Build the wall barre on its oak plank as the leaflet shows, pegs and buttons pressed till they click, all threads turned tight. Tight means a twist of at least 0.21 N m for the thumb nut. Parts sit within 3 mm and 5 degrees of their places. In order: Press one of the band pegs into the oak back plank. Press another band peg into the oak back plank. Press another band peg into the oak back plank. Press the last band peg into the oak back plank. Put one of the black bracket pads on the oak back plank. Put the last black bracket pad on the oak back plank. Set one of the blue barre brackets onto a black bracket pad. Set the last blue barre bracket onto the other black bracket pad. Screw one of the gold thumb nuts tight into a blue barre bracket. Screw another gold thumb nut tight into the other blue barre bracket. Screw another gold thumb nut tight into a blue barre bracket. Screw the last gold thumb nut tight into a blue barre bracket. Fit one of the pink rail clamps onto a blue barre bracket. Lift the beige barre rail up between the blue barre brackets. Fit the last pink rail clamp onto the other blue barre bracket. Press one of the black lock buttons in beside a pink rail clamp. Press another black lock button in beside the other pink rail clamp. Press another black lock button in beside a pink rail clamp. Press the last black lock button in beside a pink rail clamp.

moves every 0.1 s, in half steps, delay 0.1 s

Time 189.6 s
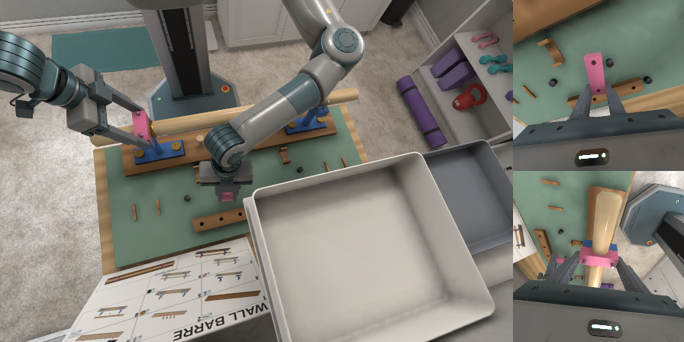C572 R443647322539591510475500597085e333592329 L500678287501597478600500506032e563605359

L592398578500494500500
L598400578501492499500
L604402578503492500500
L605404577503492500500
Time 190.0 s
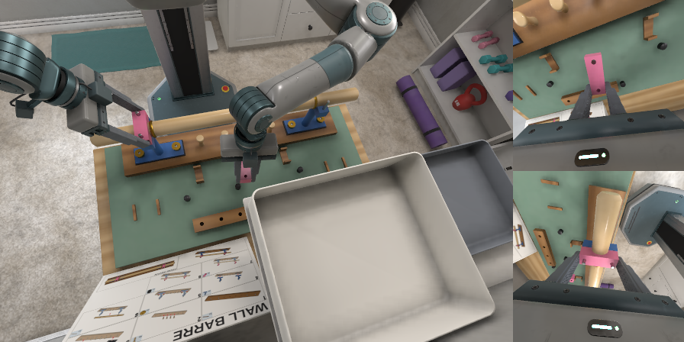C572 R443647322539591510475500597085e333592329 L514663298502597477599500510032e578597369

L608406577503492500500
L608406577503492500500e578446586
Re503500497 L609410581504490499500
L609412584e571458593
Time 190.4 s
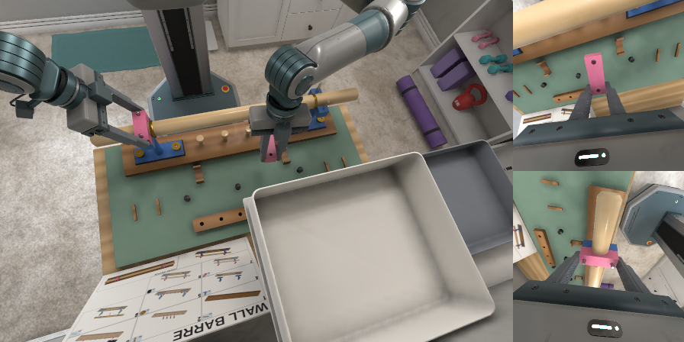C572 R443647322539591510475500597085e333593329 L531649310503598478599500514032e591589383

L609418590504490499500e569466600
L609426595503490500500e566478605
L607438602503490500500e564482615
L607448608503492500500e563486625
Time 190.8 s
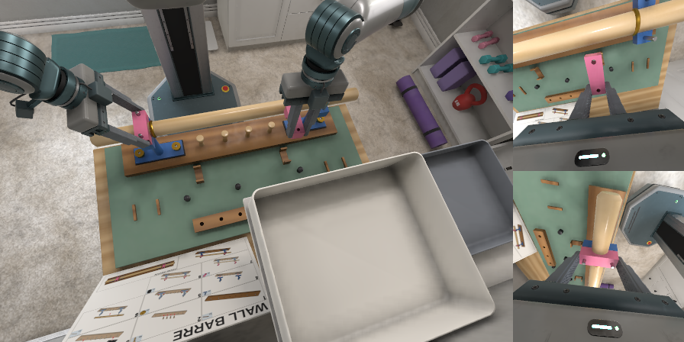C572 R443647322539592510475500597085e333592329 L547637323504598479598500519032e601584399

L607464611501492501500
L604480611
L592498595500494500500
L571512576500494500500
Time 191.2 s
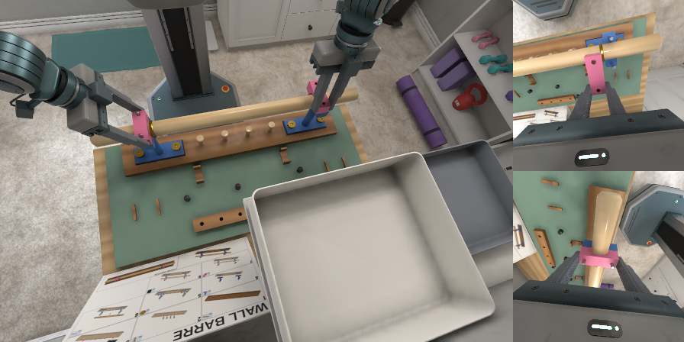C572 R443647322539592510475500597085e333592329 L563633340504598479597501523032e610584420

L545516548
hold
hold
hold
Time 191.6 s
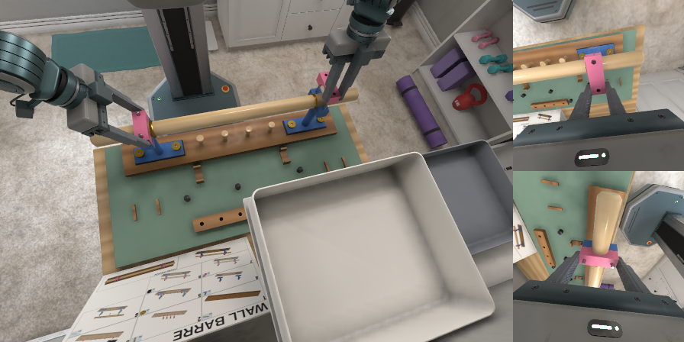C572 R443647322539592510475500597085e333592329 L568635346505598480597501525032e612586428

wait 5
L499498501
hold
hold
L500502503504500502500
L498506504507498502500
L498506504508498503500
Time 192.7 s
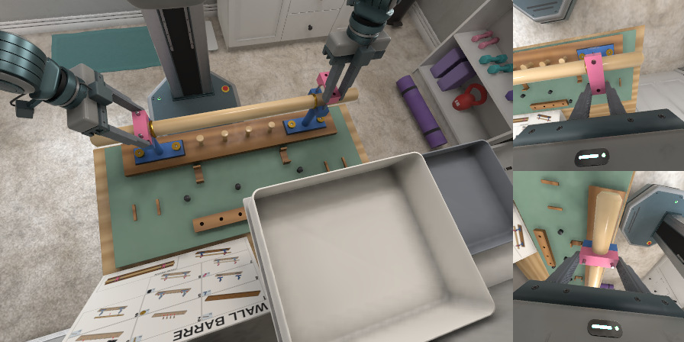C572 R443647322539592510475500597085e333592329 L568636346504598481597500525032e612586428

L498504504
L500504503503500500500
L500506503
L500508503
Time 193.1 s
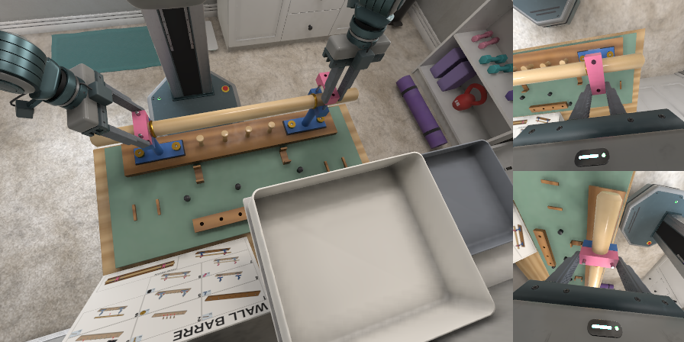C572 R443647322539592510475500597085e333592329 L568637346504599484597500525032e611586427

L500508503
hold
hold
hold
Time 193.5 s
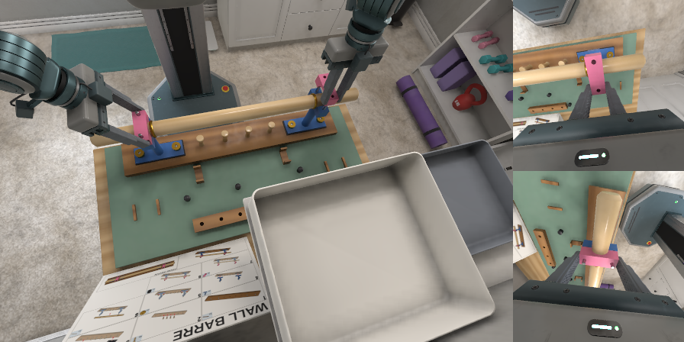C572 R443647322539592510475500597085e333592329 L568639346504599484597500525032e611587427

hold
L500514503
L500530503
L500542503
L500544503
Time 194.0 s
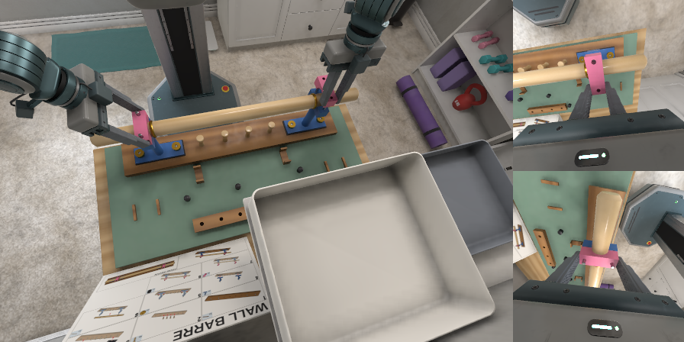C572 R443647322539592510475500597085e333592329 L568642346504599484597500525032e612588427

L499536501
L499526501
hold
hold
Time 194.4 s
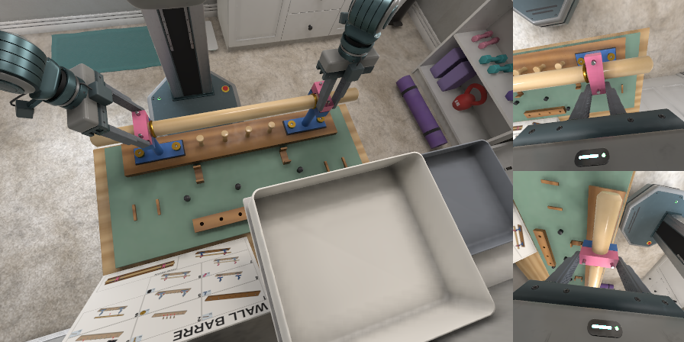C572 R443647322539592510475500597085e333592329 L568647346504599484597500525032e612590428

L500500503
hold
hold
R503500503500500500511 L500500503500500500511
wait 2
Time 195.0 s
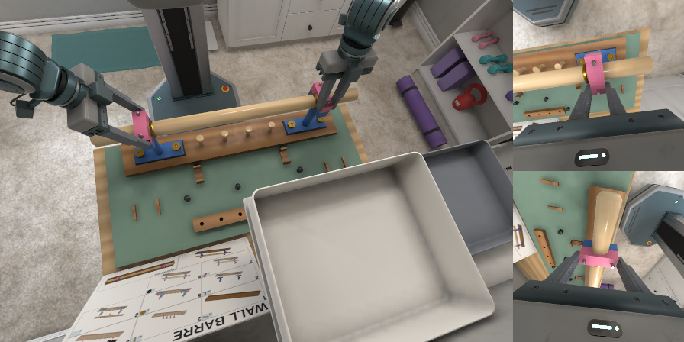C572 R444647322539592510475500597096e334592329 L568647346504599484597500525043e612590428

hold
R496482501 L499482501
R496456501 L499456501e499480496
R511434498499496501500 L499440487500504500500
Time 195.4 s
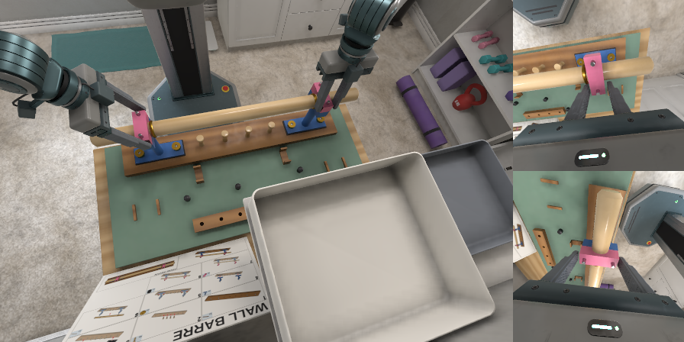C572 R444646322539592510475500597096e334591329 L568647346504599484597500525043e612590428

R538426491498488504500 L498442466501514501500
R567438478497476508500 L496468443504524502500
R590460462495466513500 L494504426506534500500
R604486447494458514500e649474437 L488540418508540500500
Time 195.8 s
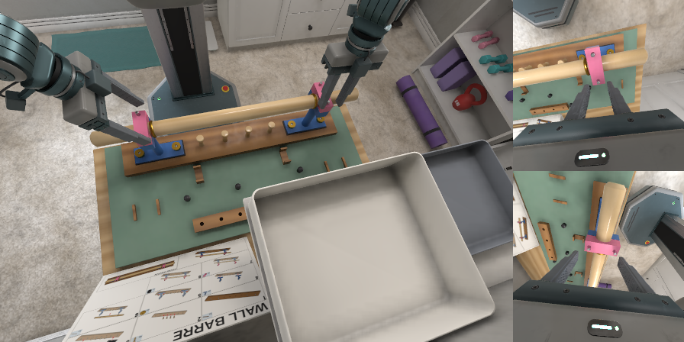C572 R449636320536593512468500595096e345585323 L568639341502599485598501518043e610587421

R611514437492454515500 L481572419508546500500
R612538436491452517500 L478596424510548499500
R610560436488452517500 L477612429509550497500
R607580441487450515500 L475624433509550497500e463550420
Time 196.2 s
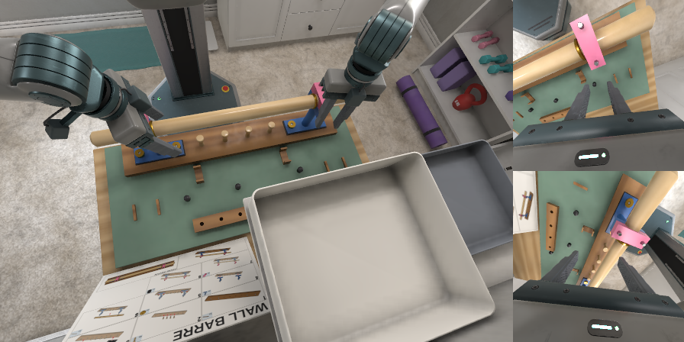C572 R466638311524596516446499584096e370584315 L566650328499600490600501494043e606592408

R602596448484450515500 L477630437509550497500e457552417
R596608456484450515500 L475630441509548497500e454554419
R592616463483450514500 L476626445507546496500e453554424
R587620467481450512500 L479612454507542496500
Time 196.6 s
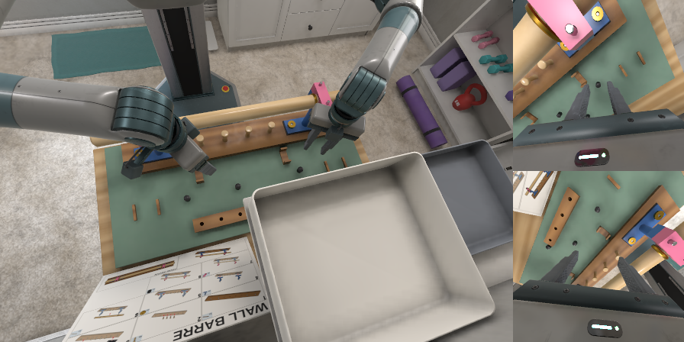C572 R483652303512598515426499567096e394590312 L563670318498600496595501468043e600599396

R586624472481450509500 L480596464504536496500
R583624474481452509500 L485570475503528497500
R580622477481454506500 L489542486
R571610480481458506500 L495518494
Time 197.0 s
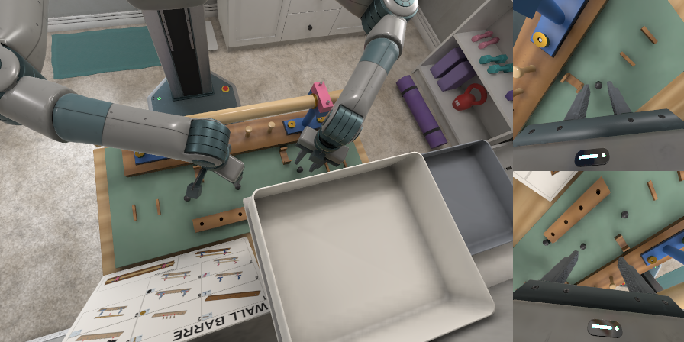C572 R496671298503600508411499546096e414598315 L560685312499600500587501451043e595605389

R560592482484464504500
R543568487487474504500
R524540491492484500500
hold
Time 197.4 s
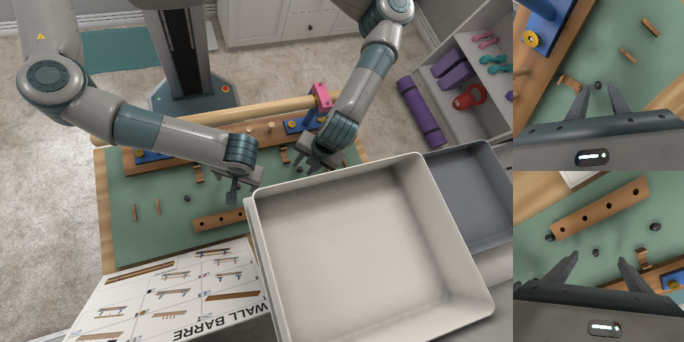C572 R506685296499600502404499529096e425604319 L560687312499600500586500449043e594606389

hold
hold
hold
hold
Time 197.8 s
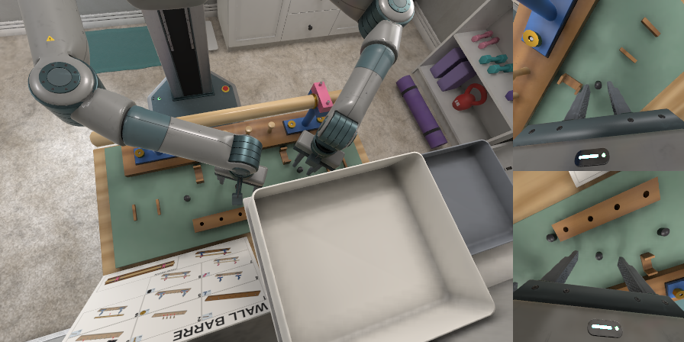C572 R507687295500600500404500527096e425605319 L560687312499600500586500449043e594606389

hold
R496498501
L497496500
R494498503
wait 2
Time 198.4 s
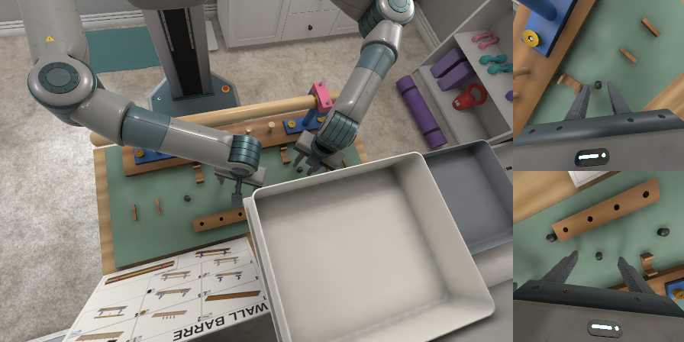C572 R506687295500600500404500527096e425605319 L560687312499600500586500449043e594606389

hold
R499498501500500500460 L496510501501500499490
R499498501500500500460 L496524501
R499498501500500500460 L496534501
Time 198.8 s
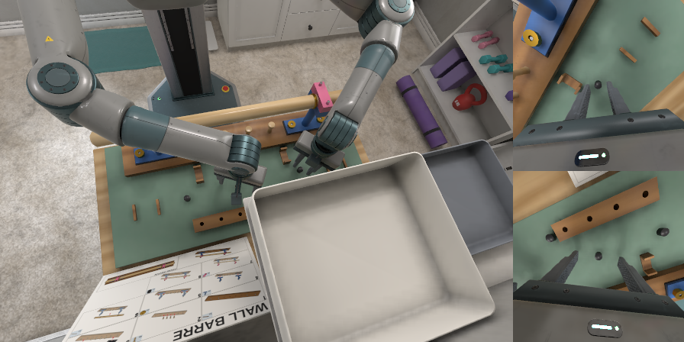C572 R506687295500600500404500527073e425605319 L560687311499600500586500449033e594606388

R499500501500500500475 L499532501
R499510501 L500522503
R497524503
R497530503
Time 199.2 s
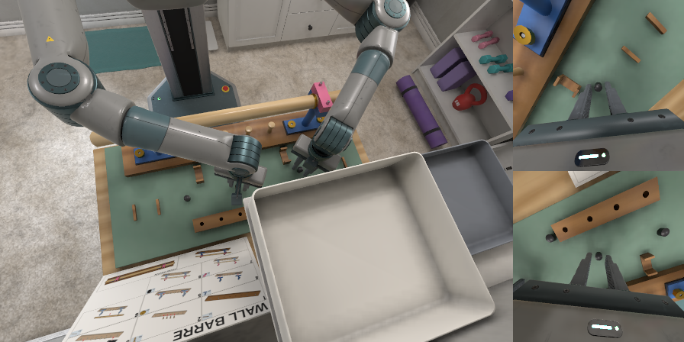C572 R506688295500600500404500527033e425606319 L560692311500600500586500449033e593608388

R497530503
R497522503
hold
hold
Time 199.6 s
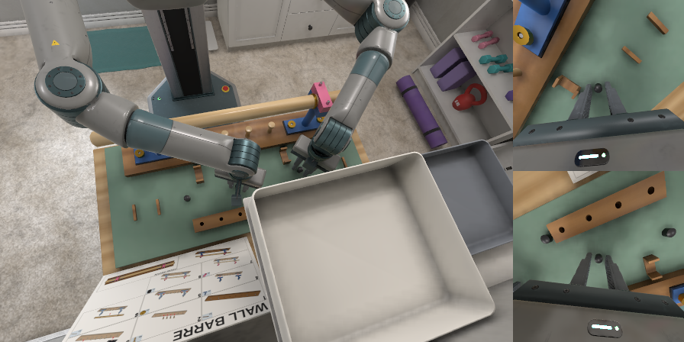C572 R506692295500600500404500527033e426608320 L560692312500600500586500449033e593608388

hold
hold
R497498500500500500467 L496496501499500499467
hold
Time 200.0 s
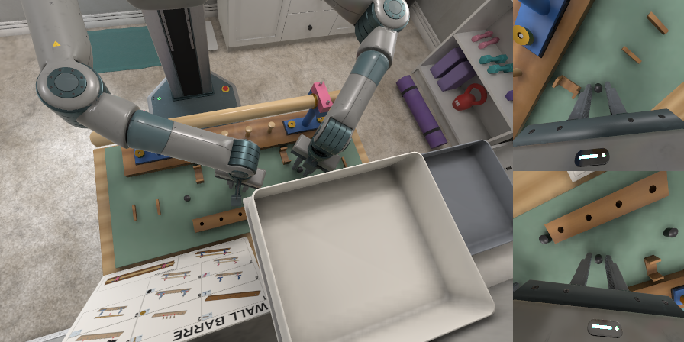C572 R506693295500600500404500527022e426608320 L560692312500600500586500449018e593608388

hold
L499498501
R499484501 L499484501
R499462501 L499458501
R486434505500498500500 L498426507500504500500
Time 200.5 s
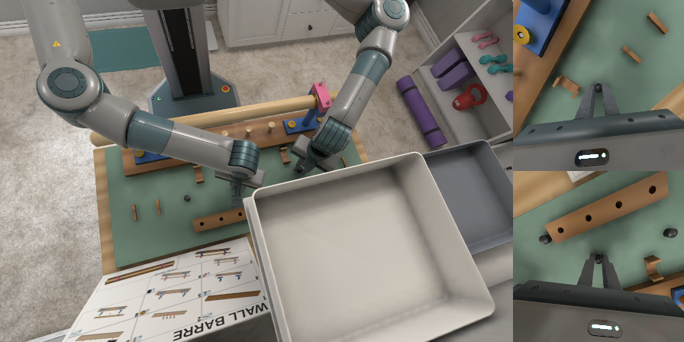C572 R506692295500600500404500527017e426608319 L560692312500600500586500449018e594608388

R464412512500492500500 L501400518500514500500
R441396519500486500500 L500380533500524500500
R421386524500482500500 L501366542501534501500
R407382530501478501500 L504360551501540501500e527432535
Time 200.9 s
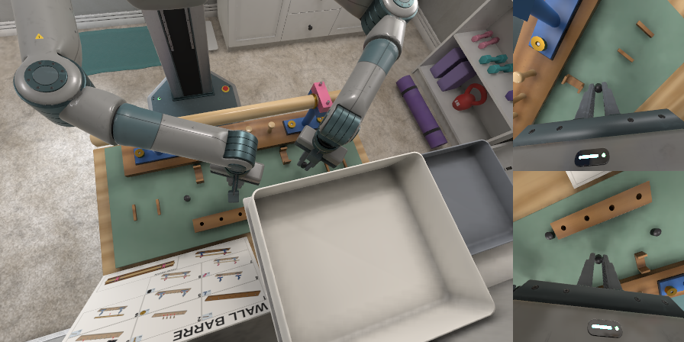C572 R501679297500600500403500523017e417599316 L560677314500600499582499443018e597600392

R399382532501476501500 L505356558503544500500
R393384532501472501500 L506358565503548500500
R390386535501472501500e391430492 L509362571501550499500
R387388535501470501500 L510370575501550499500
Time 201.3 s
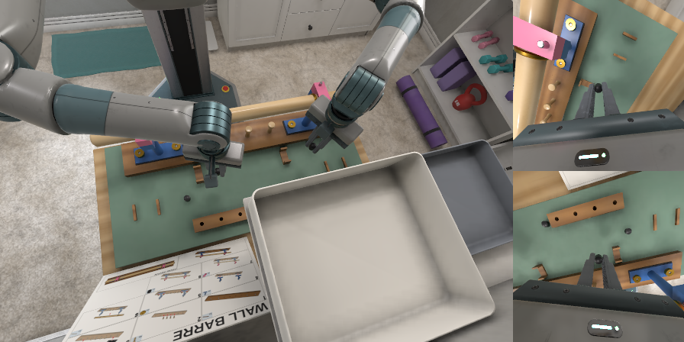C572 R487662301500600499400500510017e400588313 L561656322500600499567500426018e601590399

R384392537501470501500 L513384578501550499500
R381396537503470503500 L516404581503548500500
R377404539503472503500 L520428586503546500500
R376416540503472503500 L524458584501542501500
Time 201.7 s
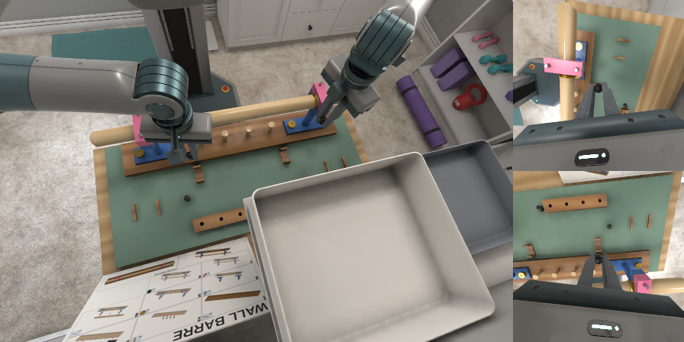C572 R469645306500600499400500494017e382578314 L563639334500600500545499411018e606584409

R377434541501474501500 L526488580500536500500
R387458540501476501500 L521508563500528500500
R401488538501478501500 L513510540
R426506529503484500500e432506518
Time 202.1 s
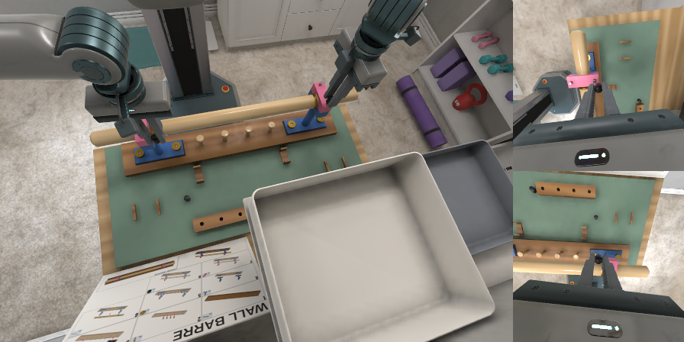C572 R451636312500600499402500481017e365575317 L567636346500600499528499404018e609585419

R454510518
hold
R491500505500498500500
hold
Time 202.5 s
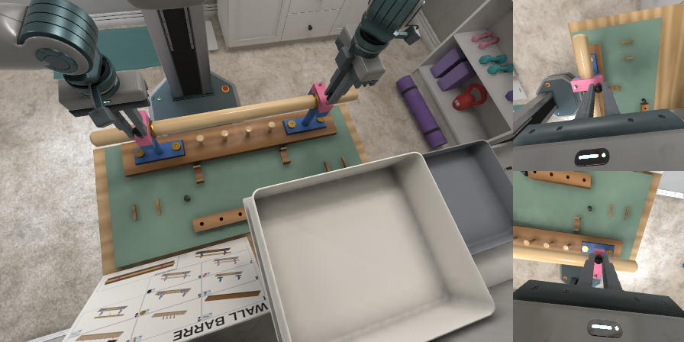C572 R444637314500600500403500475017e360576318 L567637347500600500525500403018e609585419

hold
hold
R499504501 L497504500
R499508501 L499508499
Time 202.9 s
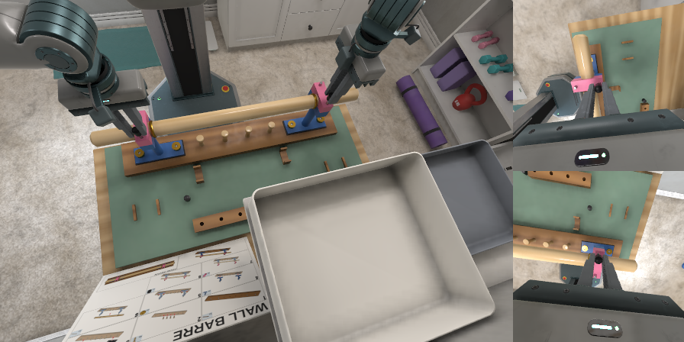C572 R444637314500600500403500475017e360576318 L568637347500600500526500403018e609585419

R499512501
R499514501 L500504500
R499518501 L500504500
R497520503 L499506501
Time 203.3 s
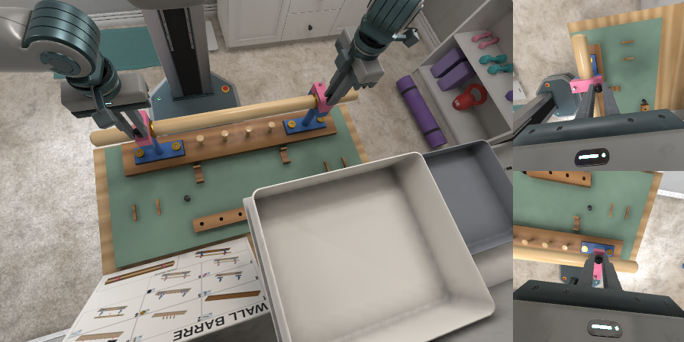C572 R444639314500600500403500475017e360577318 L568638347500600500525500403018e609585419

R497516503 L499514501
L499518501
R499508501 L499516501
hold
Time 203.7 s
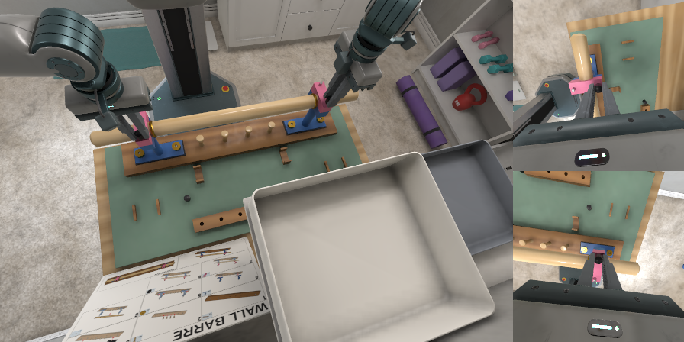C572 R444641314499600500403500475017e360578318 L568641347500600500526500403018e610587420

L497502503500500500500
L497498503
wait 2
R499504501 L499504501
R499510501 L499510501
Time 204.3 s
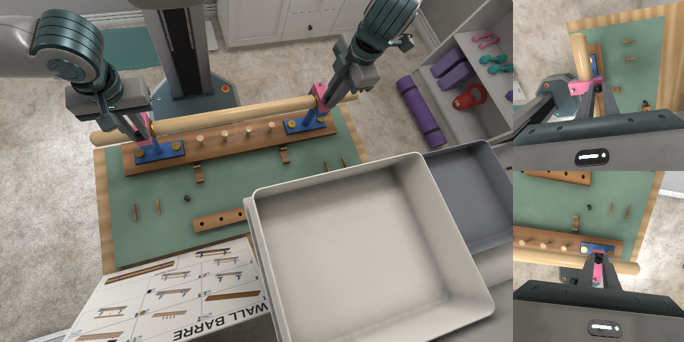C572 R444641314500600500403500475017e360578318 L568641347500600500526500403018e610587420

R499518501 L499516501
R499522501 L499522501
R499524501 L499524501
R499522501 L499520501
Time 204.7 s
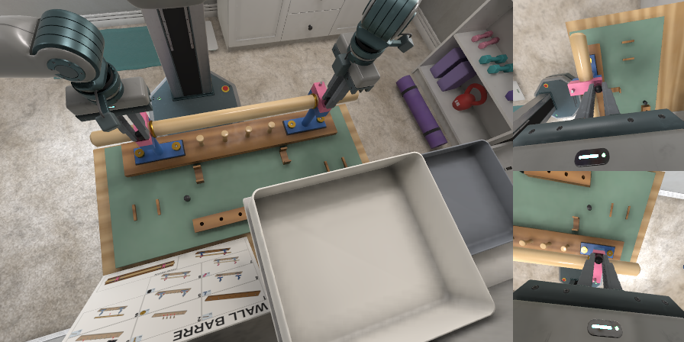C572 R444642314500600499403500475017e360579318 L568642347500600499526499403018e610587420

R499508501 L497508503
R500496503 L497496503
R500494503 L497494503
hold
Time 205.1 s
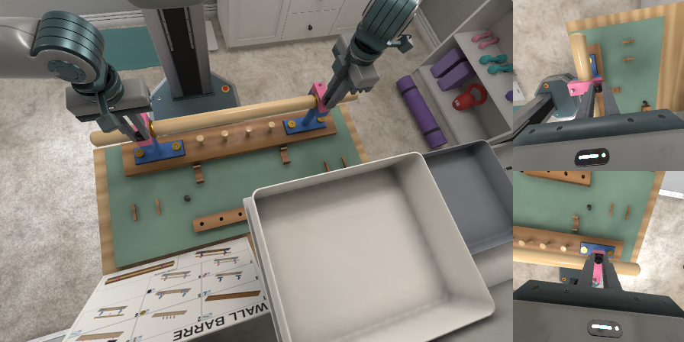C572 R444642314499600500403500475017e360579318 L568642347500600500525500403018e610587419

hold
hold
R500494503500500500515 L497492503500500500515
hold
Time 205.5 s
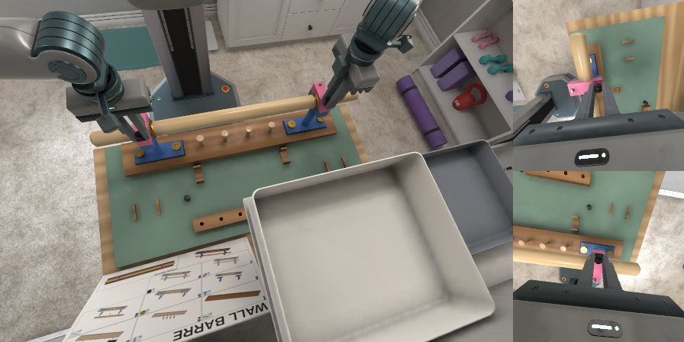C572 R444642314499600500403499475022e360579318 L568642347500600500525500403022e610587420

hold
L499498501
R497496500 L499496501
R496478501 L499478501e497488494
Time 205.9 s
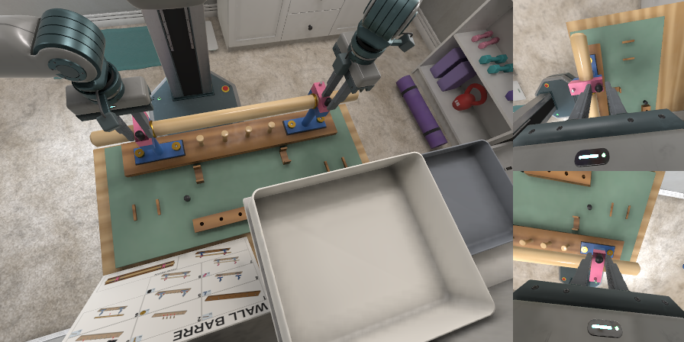C572 R444641314499600500403499475032e360579318 L568641347500600500525500403033e610587420

R499460499 L496458498e495478489
R505458479 L478452482500496506500
R513472455 L457460460498490510500
R523504434 L440490430497486517500
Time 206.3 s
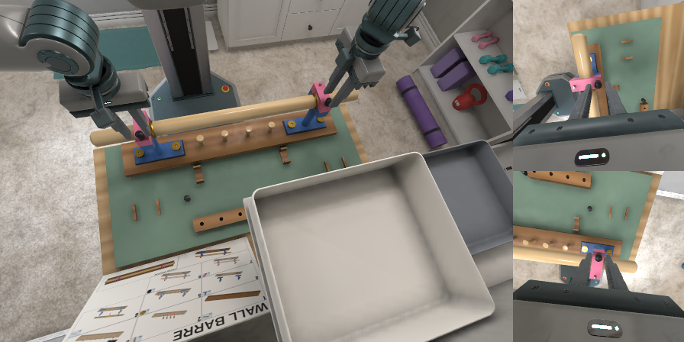C572 R445636312499600500403499475032e361576318 L566635345498600500527500404033e609584417

R532538423 L432520407494482520500
R541572426e549542482 L430550393492480524500
R545598431e552552482 L433568388489478527500
R547616439 L436582385486476526500
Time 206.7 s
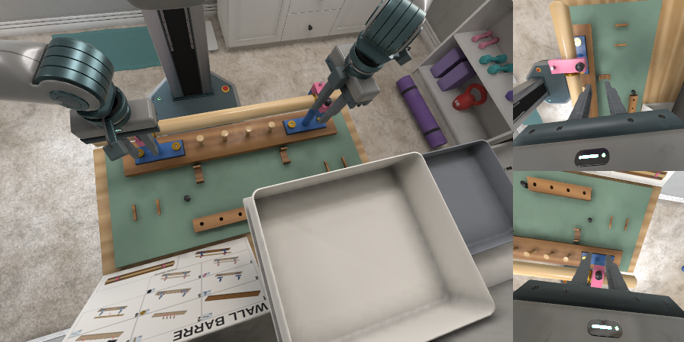C572 R451644300499600501403500475032e368581315 L556640329487599496536501407033e605587406

R547628445 L441590385485476528500
R548636449 L444596385485476528500
R548638452 L447598385484476526500
R545636458 L448600384484476526500e466566449
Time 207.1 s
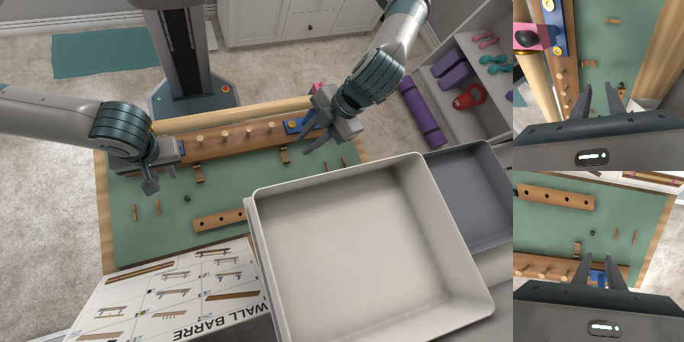C572 R459664292499600501403499475032e377592313 L547655311474596487547501412033e600596397

R542626460 L451600384482476525500
R536610469 L453598385481476523500
R528590474 L458594391482478522500
R517558484 L463580405484480518500
